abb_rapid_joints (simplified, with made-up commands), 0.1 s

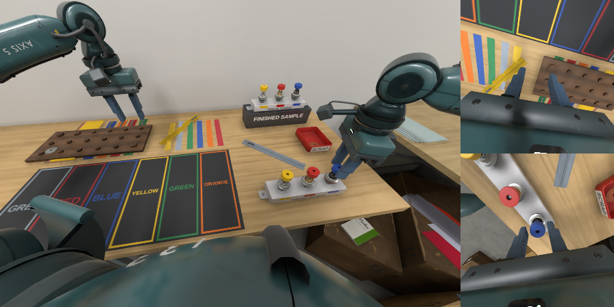R joints 104 46 -94 112 101 -93 154, 416 -179 89, 0 -2 -100, 100 2 0, 36. L joints 125 73 -110 100 -78 101 -128, 417 404 142, 1 -1 -100, -42 91 -1, 43. Torso joints 252. Base. Head 15 45. Camera 108 21 383, 68 18 -71, 26 -97 0
T_ROB_R: MoveAbsJ [104.3,46.2,-94.3,111.5,100.9,-92.9,154.2], v10, fine, tool0;
T_ROB_R: g_MoveTo 36.3;
T_ROB_L: MoveAbsJ [124.7,72.5,-109.6,99.6,-77.5,101.2,-128.3], v10, fine, tool0;
T_ROB_L: g_MoveTo 42.7;
Set_torso [252.4];
Set_base [0.0,0.0,0.0];
Set_head [14.9,45.0];

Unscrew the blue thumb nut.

T_ROB_R: MoveAbsJ [103.6,46.1,-94.6,111.7,100.2,-92.3,154.5], v60, fine, tool0;
Set_base [-0.1,0.0,0.0];
